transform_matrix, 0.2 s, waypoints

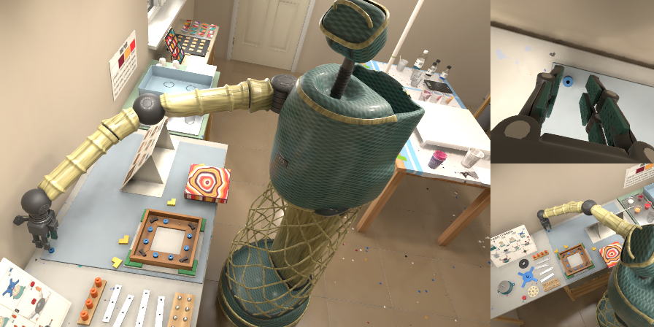R 1006 -256 877, 8 -6 -100, -60 -80 0, 36. Base. Camera 890 648 2067, -46 -57 -68, -85 50 16
matrix: 0.794 -0.604 0.075 1.006 -0.601 -0.797 -0.057 -0.256 0.094 0.000 -0.996 0.877; gripper: 0.036
base: 0.000 0.000 0.000

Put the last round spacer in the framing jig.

matrix: 0.815 -0.571 0.094 1.015 -0.567 -0.821 -0.065 -0.259 0.114 0.000 -0.993 0.863
base: 0.000 0.000 0.001
